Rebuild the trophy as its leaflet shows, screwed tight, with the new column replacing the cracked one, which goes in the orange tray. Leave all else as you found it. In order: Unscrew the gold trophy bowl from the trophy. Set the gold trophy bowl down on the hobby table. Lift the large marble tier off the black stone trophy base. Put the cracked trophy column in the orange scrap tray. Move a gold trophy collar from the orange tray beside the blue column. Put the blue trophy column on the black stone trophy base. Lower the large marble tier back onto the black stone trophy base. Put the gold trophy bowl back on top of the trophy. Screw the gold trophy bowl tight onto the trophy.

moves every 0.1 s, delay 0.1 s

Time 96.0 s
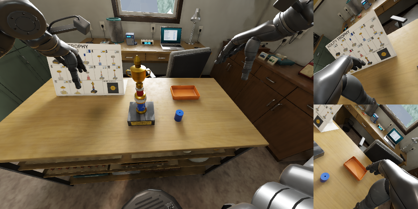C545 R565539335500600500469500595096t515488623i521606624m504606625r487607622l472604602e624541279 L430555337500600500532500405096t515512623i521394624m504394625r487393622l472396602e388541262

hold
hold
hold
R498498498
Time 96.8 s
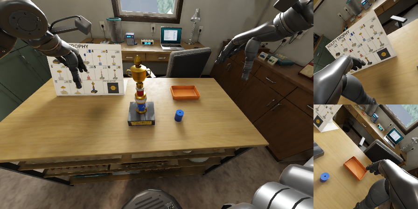C545 R565539335500600500469500595096t515488623i521606624m504606625r487607622l472604602e623541279 L430555337500600500532500405096t515512623i521394624m504394625r487393622l472396602e388541262

R468492501500496500500t500510501i500490501m500490500r500490500l500493504 L509499501502503490500m500505500
R452489502500493500500t500507502i500495501m500498500r500494500l500496502 L512500502502504485500i500505501m500505500r500505500l500503502
R446487502500492500500t501529503i500486503m500491501r500493500l500495503 L514501502502505482500t500494500i500506500m500505500r500505500l500504502
R442486502500492500500t500503500i500497500m500497500r500498500l500498501 L517501502503505480500m500505500r500505500
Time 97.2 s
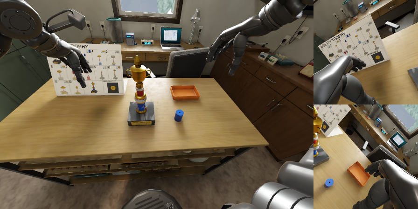C545 R549536336500600499461501592083t515500626i521597626m504600626r488598622l472597606e616534287 L436556338518598501526496404091t515507624i521401626m504400625r488400622l472400604e387546262

R443486501501493500500t500498498i500498499r500496500l500498501e469474525 L518500502503505481500t500483502i500507501m500504500l500503501
R443486501501492500500t499490497i500504498m500498499e467474523 L518500502503505481500t500499500i500501500l500499500
R443486502501492500500t500509500i500497500m500495500e464475522 L517500502503505481500i500499500l500501500
R442486502500492500500t502536497i499482500m500488499 L517501502503505480500l501501501
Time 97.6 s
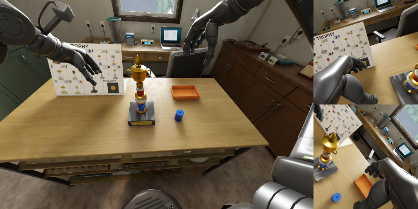C545 R527531338500600500451500587077t515502625i521594626m504594625r488595622l472596607e603523297 L444556339543590503518494402081t515500625i521405626m504403625r488403622l472402605e386553261

R442487502500492500500t500497500i500501500m500501500 L517502503503506481500l500501501
R443486502500492501500i500506499m500504500 L517502503502506481500l500501501
R443488502500492501500 L518502503502505481500l500501500
R444495502501491501500 L518501503503505480500l501500500
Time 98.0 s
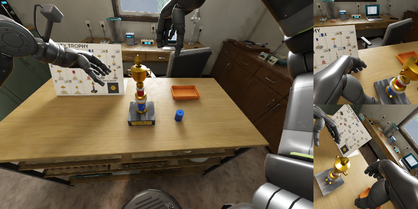C545 R504526339500600499442501582077t515502625i521593625m504594625r488595622l472595607e586516305 L452556341565576501509494401084t515503624i521404626m504403625r488403622l472404607e387562260

R445503502501489500500e459493513 L520502503503505480500l500499499
R454510502501489500500e468499511 L519503502503505480500
R467512501500491500500e477503509 L520504501503505481500
R483509500500495501500e490504505 L520506500503505481500
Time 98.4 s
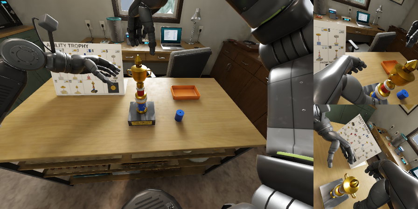C545 R485530340501600500430501572080t515499625i521594625m504594625r488595622l472595607e572514310 L462557342585553498500497400084t515503624i521404626m504403625r488403622l473406607e389574260

L521508499502505482500
L518508499502504484500e510526497
L514505498502503488500e508519497
L508502499501502493500
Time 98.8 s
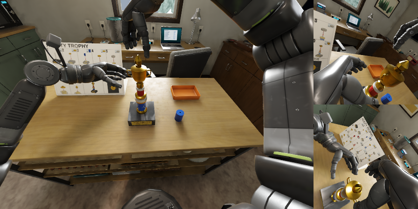C545 R484530340500600500430500572080t515499625i521594625m504594625r488595622l472595607e571514310 L468560342593535494494500400084t515503624i521404626m504403625r488403622l473406607e393584259

hold
L500499499500500499500
hold
hold
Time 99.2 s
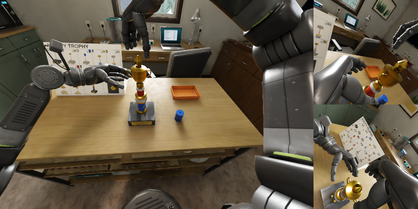C545 R484530341500600500430500572080t515499625i521594625m504594625r488595622l472595607e572515310 L468560342594534494494500400084t515503624i521404626m504403625r488403622l473406607e393585259

hold
hold
R501498498 L501499498
hold
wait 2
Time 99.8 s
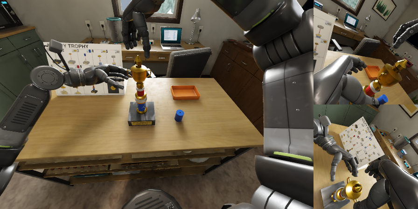C545 R484530340500600500430500572080t515499625i521594625m504594625r488595622l472595607e572514310 L468560342594534494494500400084t515503624i521404626m504403625r488403622l473406607e393585259

hold
R500506499t500505500i500494500m500494500r500495500l500495502 L509502499t500494500i500505500m500506500r500506500l499507502
R500514499t500510500i500488500m500489500r500489500l500490502 L519505498t500488500i500510500m500511500r500511500l499512502
R501519500t500511500i500487500m500488500r500488500l500489502 L528509498t500488500i500511500m500512500r500512500l500513501
R501517501t500510500i500488500m500488500r500488500l500489500 L529509498t500488500i500511500m500512500r500512500
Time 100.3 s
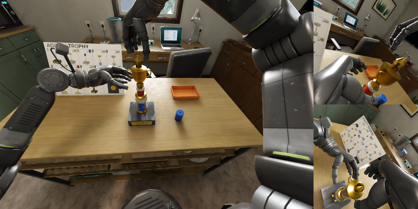C545 R484535340500600500430500572062t515508625i521583625m504585625r488585622l472586609e573517311 L475562341594534494494500400065t515493624i521413626m504413625r488413622l473419610e395587260

R500515500t500510500i500488500m500488500r500488500l500488500 L527509498t500489500i500511500m500512500r500512500l500508499
R500512499501500500500t500510500i500488500m500488500r500488500l500488500 L521506498t500489500i500511500m500512500r500512500l500511500
R500507498t500509500i500488500m500488500r500488500l500488500 L512503498t500490500i500512500m500512500r500512500l500511500
Rt500510500i500488500m500488500r500488500l500488500 Lt500491500i500513500m500512500r500512500l500511500
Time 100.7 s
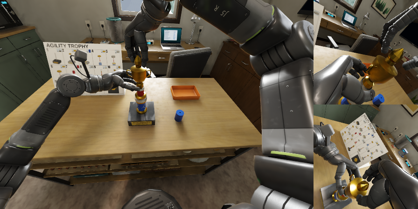C545 R484540341500600501430500572032t515520625i521567625m504568625r488568622l472569609e574519311 L483565341594534494494500400034t515479624i521429626m504430625r488430622l473432609e399588262

Rt500511500i500495500m500495500r500495500l500495500 Lt500490500i500513500m500512500r500511500l500505500
Rt500511500i500497500m500495500r500494500l500496500 Lt500490500i500507500m500500499r500505500l500504500
Rt500501499i500498499m500500499r500495500l500496500 Lt500499499i500501499m500503498r500505500l500502500
Rt501505497i500494498m500498499 Lt500491497i500504498m500505497
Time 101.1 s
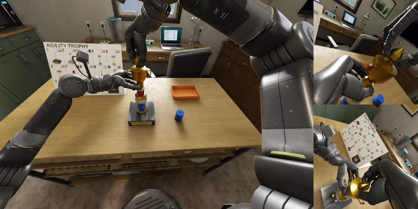C545 R484540341500600501430500572021t515528625i521564626m504564625r488560622l472562609e574519311 L483565341594534494494500400028t515475625i521435626m504430626r487437622l473437609e399589262

Rt501510496i500491497m500497498 Lt501484495i500509497m500509498r500503499
Lt502479493i499512496m500510497r500504499
Rt501511497i499490498m500496499r500498500l501498500 Lt502480494
R500498499500502500500t501511497m500496499 Lt502479494l500501500
R500498499500515500500t501512497m500495499r500498500 L500499498500497500500r501504499
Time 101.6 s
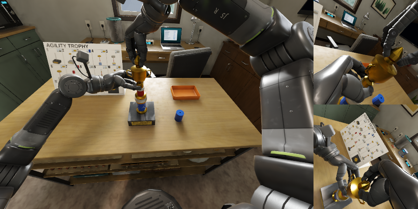C545 R484540340500600500430500572019t515529623i521563625m504562625r488558622l472560609e574519311 L483565341594534494494500400025t515474624i520436625m504432626r487438622l473438609e399589261

R500498499500530500500t501513497i500489497m500495499r500498500l500498500 L500499497500493500500
R501498498500539500500t501514497 L500499496500487500500
R500499498500541500500t501515496 L500499495500482500500
R500499498500540500500i498489496m501495498 L500500494500480500500
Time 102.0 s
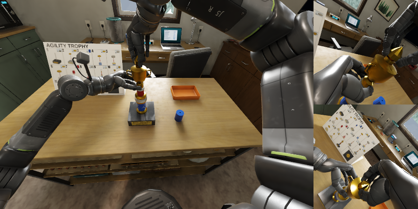C545 R484540341500600500471500596017t514530624i522562626m503562625r488556622l473558609e568512309 L483565341593534509509501400025t515474624i520436625m504431626r488437622l472439609e397589259

R500499499501538499500t503514496i498488496m501494498 L501500494499479500500
R501498499501525499500t504515496 L500499495499479500500
Rt504517495i499487496 L500499495499478499500t502482495i500512497m501511497r500507497
R501499499500502500500t504518494 L500499495500478499500
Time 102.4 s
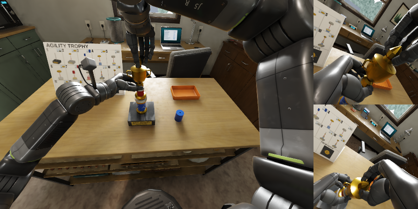C545 R484540341500600501506499600017t514529624i522562626m504561625r488556622l473557609e560508308 L484565340589535530532501405023t515472624i521436625m504431626r488435623l472439609e401595259

Ri498487495 L500499494500479500500e519511506
Rt505518494 L499499495500486500500
hold
hold
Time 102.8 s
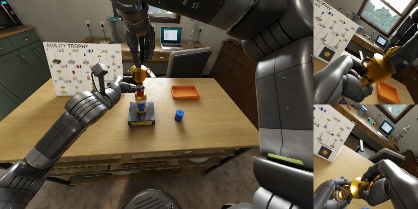C546 R484540341500600501507499600017t514529624i522561625m504561625r488556622l473557609e560508308 L484565340580534550553501415023t515472624i521436626m505432627r487435623l472439609e406598261

R501498498
hold
Rt503509498i499493498m500497499 L497498497499499500500t501491498i500506498m500505498r500504499
Rt499500500i500499500m500499500 Lt500499500i500499500m500500501r500500501
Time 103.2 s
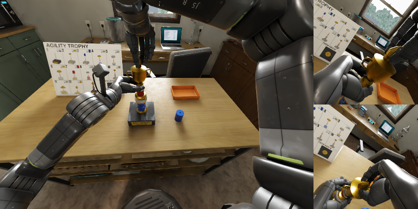C546 R484540340500600501507499600017t514529624i522562625m504561625r488556622l473557609e560508308 L484565340580534550553501415023t515472624i521436626m505432627r487435623l472439609e407598261

Rt500499500i500501500m500501500r500501500l500501500 Lt500501500m500499500r500499500l500499500
Rt500498500i500501500m500502500r500502500l500502500 L498499497t500501500i500499500m500498500r500499499l500498500
Rt500498500i500501500m500502500r500503500l500503500 Lt500502500i500499500m500498499r500498499l500497500
Rt500497500i500502500m500503500r500504500l500504500 Lt500502499i500499499m500498499r500497500l500496500
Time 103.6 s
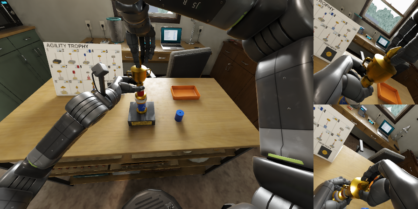C545 R484540341500600501507499600022t513527624i522565626m504563626r488558622l473559609e560508308 L483565340580534550553500415029t515474624i522433626m505429627r487432622l472437609e406598261

Rt501492500i499509499m500509500r500512500l501510500 Lt500509500i499490499m500493499r500490500l500489500
Rt501488500i499516498m500514499r500520500l499516501 Lt500514500i499483498m500490498r500487499l500486500
R505497500502500500500t501484500i499519499m500517499l500520501 L493496494t500517501i499481499m500486499r501486499l499478500
R515493501506500500500t501483500i499517500m500518500r500517500l499522499 L481490487t500518500i500484500m500485499r501484499l500482499
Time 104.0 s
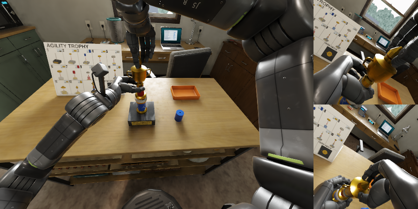C545 R484540341500600501507499600042t514518624i521576625m504574625r488573622l472572610e560508308 L483565340579534550553500415049t515484624i521420625m505421626r487421622l472424610e406598261

R524496505510500500500t501482500i500515500m500518500r500519500l500520496e525499495 L468487481500501501500t500511500l501489498
R528507511511500499500t500482500i500515500m500518500r500522500l500517494e530504497 L461488480499502503500l501494498
R523516518509500499500t500483499i500515499m500517500r500521499l500513494 L461493485497504507500
R515518522i500511499m500512500l500510495 L468497492496507512500
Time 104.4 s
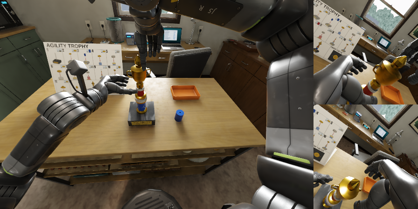C545 R494541345501599513507486599088t515495624i521598625m504597625r487597622l472596606e571509307 L470562334579537549552501415075t515498624i521408625m505408625r488408622l473410609e393593253

R507514523 L475502499494509516500
R504508524 L477504502494510517500
R500504524 L478506503494510517500
R494500527 L478506503494510517500
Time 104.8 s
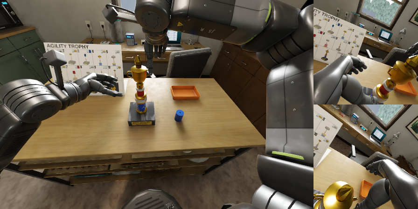C545 R497546356501599515507485599096t515488623i521606624m504606625r487607621l472604602e572513309 L459564333574559534539504408075t515498624i521408625m505408625r488408621l472406608e385583250

R483499527 L478507503494510517500
R469499526t501502501 L478508504493510517500
R459499514t501503501 L478508504494510517500
R455499497t502503501 L478507503494510518500
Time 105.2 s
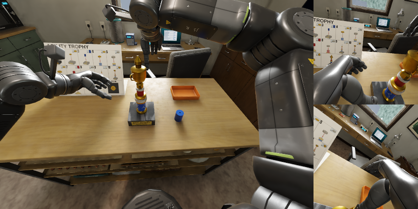C545 R488547365502599515506485599096t514486622i521606624m504606625r487607621l472604602e559514312 L451568334563575520527503404075t515498624i521408625m505408625r488408621l472406608e382575251

R462498477 L480507502495509516500m499500500
R475498461t502501501 L485504501496507513500
R494498454t502500500 L491503500497504509500
R514498455 L497500500
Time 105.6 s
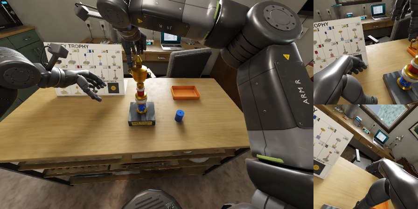C545 R475546356502599516506484599096t515491624i521606624m504606625r487607621l472604602e552511311 L443571335548587508515501401075t515498624i521408625m504408625r488408621l472406608e382570252

R531499466t500497499
R543498482t500496499
R546499503t499496499 L501499500500500500500
R542499522t498497499
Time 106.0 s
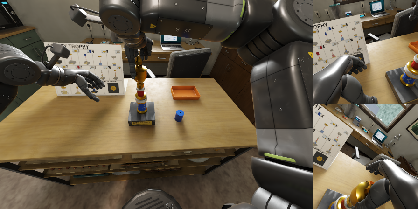C545 R489546346501599516507484598096t518488623i521606624m504606625r487607621l472604602e566511310 L442571335547588507514500401075t515498624i521408625m504408625r488408621l472406608e382570253

R526500536e521509500
R509499544500500500500t497500500
R488498541
R470498533
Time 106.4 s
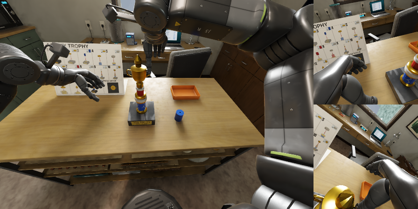C546 R494546361501599515507485599096t514485622i521606624m504606625r487607621l472604602e568514310 L442571335547588507514500401075t515498624i521408625m504408625r488408621l472406608e382570253

R458499515t499502501
R455499495t500503501 L500499498
R461498476t501503501
R475498461t503502501
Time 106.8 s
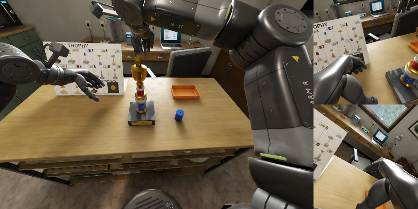C546 R478546362501599515506485599096t513489623i521606624m504606625r487607621l472604602e553513311 L442571334547588507514500401075t515498624i521408625m504408625r488408621l472406608e382570252

R494498454
R515498456t503498500
R532499467
R544499484t500497499
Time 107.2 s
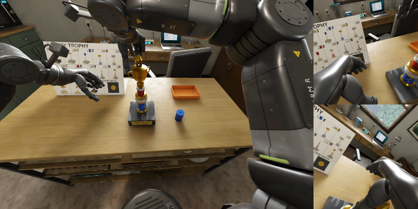C546 R479546347501599517507483598096t516490624i521606624m504606625r487607621l472604602e558510310 L442571334547588507514500401075t515498624i521408625m504408625r488408621l472406608e382570253

R546499503t499497499
R540499522
R525499536
R507499544t498500500e499506504
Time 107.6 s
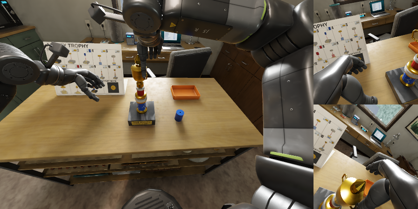C545 R495545352501599516507484598096t516486622i521606624m504606625r487607621l472604602e571513309 L442571335547588507514500401075t515498624i521408625m504408625r488408621l472406608e382570253

R487499542t498501500
R469498531 L500499499
R459499514t500503501
R455499495
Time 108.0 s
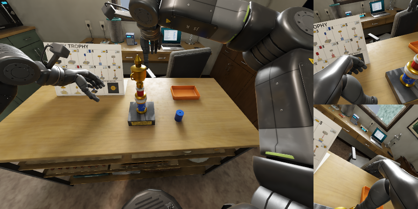C545 R488546365501599515506485599096t514486622i521606624m504606625r487607621l472604602e559514312 L442571335547588507514500401075t515498624i521408625m504408625r488408621l472406608e382570253

R462498475
R475498460t502501500
R495498454
R515498457t503499499
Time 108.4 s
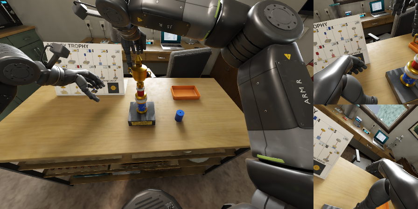C545 R475546355501599516506484598096t514490624i521606624m504606625r487607621l472604602e552511310 L442571335547588507514500401075t515498624i521408625m504408625r488408621l472406608e382570252

R533499468
R545499484
R546499504
R539499523t498500500
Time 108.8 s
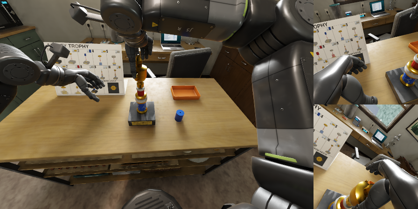C545 R488546345501599517507483598096t518490623i521606624m504606625r487607621l472604602e567511309 L442571335547588507514500401075t515498624i521408625m504408625r488408621l472406608e382570253

R525499537t498501500
R507499545t498503501
R486499541
R468498531t499503501
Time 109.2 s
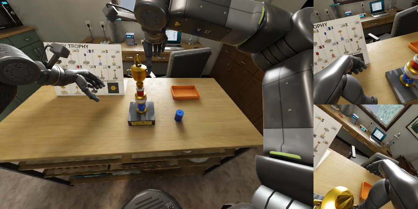C545 R495546360501599515507485599096t516489623i521606624m504606625r487607621l472604602e568515311 L442571335547588507514500401075t515498624i521408625m504408625r488408621l472406608e382570253

R458498512
R455498493t500502500
R462499475t501501500
R476499460e482489494
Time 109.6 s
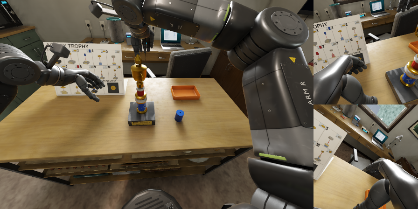C545 R479545363501599515506485599096t514492623i521606624m504606625r487607621l472604602e552514312 L442571335547588507514500401075t515498624i521408625m504408625r488408621l472406608e382570252

R496498454t502499500
R516498456
R533499469
R544499485
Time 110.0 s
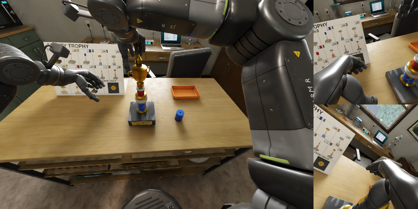C545 R481545346501599517507483598096t517493624i521606624m504606625r487607621l472604602e558510310 L442571335547588507514500401075t515498624i521408625m504408625r488408621l472406608e382570253

R546499505
R540499524
R524499537
R506499545
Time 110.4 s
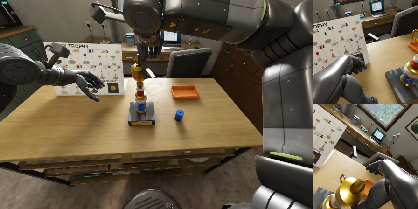C545 R495545351501599516507484598096t517491623i521606624m504606625r487607621l472604602e571513310 L442571335547588507514500401075t515498624i521408625m504408625r488408621l472406608e382570253

R485499541
R467499530t499499500
R457499511t499497500
R455498491
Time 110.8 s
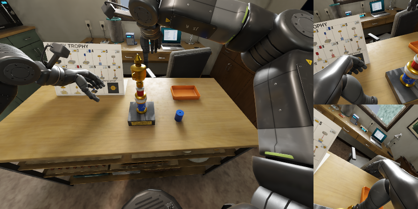C545 R488545365501599515507485599096t516491623i521606624m504606625r487607621l472604602e559515312 L442571335547588507514500401075t515498624i521408625m504408625r488408621l472406608e382570253

R464498479t500498500
R477498477
R491499484
R498499492
